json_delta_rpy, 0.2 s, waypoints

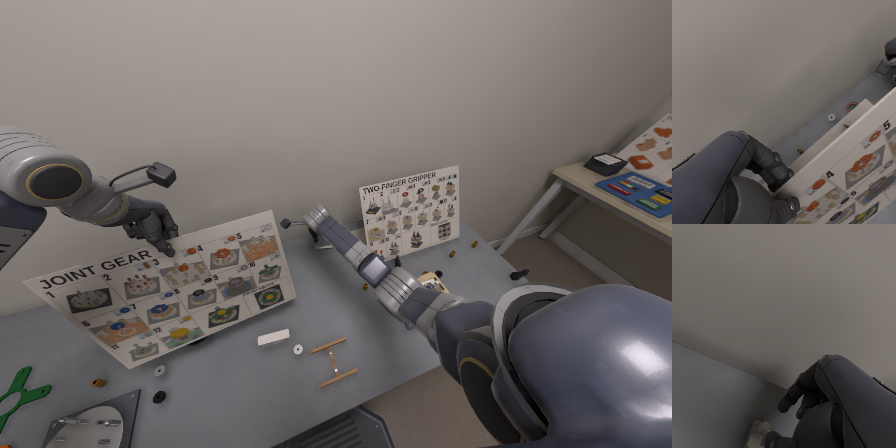R 678 -150 61, 0 0 -100, 97 -23 0, 11, tips 15 28 124, 15 65 125, 7 44 74, -10 40 66, -22 39 59. L 487 192 366, -22 0 -97, -97 1 22, 0, tips 16 -39 124, 24 -52 125, 8 -50 125, -11 -43 56, -22 -42 51. Base. Head -20 46. Camera 111 -27 725, 65 -24 -72, -34 -94 0

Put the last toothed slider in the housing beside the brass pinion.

{"right": {"position": {"x": 0.2, "y": -0.7, "z": -8.8}, "thumb": {"thumb_x": 0.1, "thumb_y": -0.2, "thumb_z": 0.0}, "index": {"index_x": -0.3, "index_y": 0.3, "index_z": 0.0}, "middle": {"middle_x": -0.1, "middle_y": 0.0, "middle_z": -0.6}, "ring": {"ring_x": -0.1, "ring_y": -0.1, "ring_z": 0.0}, "little": {"little_x": 0.5, "little_y": 0.1, "little_z": -0.2}}, "left": {"position": {"x": -0.1, "y": 0.0, "z": 0.9}, "rotation": {"roll": 0.1, "pitch": 0.0, "yaw": 0.0}, "thumb": {"thumb_x": 1.9, "thumb_y": -24.6, "thumb_z": -10.9}, "index": {"index_x": -2.6, "index_y": 10.6, "index_z": -4.8}, "middle": {"middle_x": -3.2, "middle_y": 13.8, "middle_z": -8.8}, "ring": {"ring_x": 0.2, "ring_y": 0.6, "ring_z": 0.0}, "little": {"little_x": 0.6, "little_y": 0.4, "little_z": 0.4}}}
